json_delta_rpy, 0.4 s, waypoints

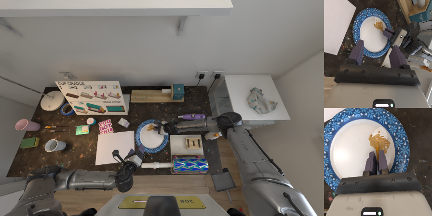R 372 45 27, 8 74 -67, 99 -11 0, 9. L 218 147 177, 72 -12 -68, 33 -80 50, 66. Base. Head 0 69. Camera 216 0 864, 36 0 -93, 0 -100 0

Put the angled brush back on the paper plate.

{"right": {"position": {"x": -0.6, "y": -0.1, "z": -0.1}, "rotation": {"roll": -0.1, "pitch": 0.0, "yaw": 0.0}, "grip": 0.00}, "left": {"position": {"x": 32.3, "y": 56.2, "z": -20.9}, "rotation": {"roll": 9.9, "pitch": -9.8, "yaw": -12.7}}}
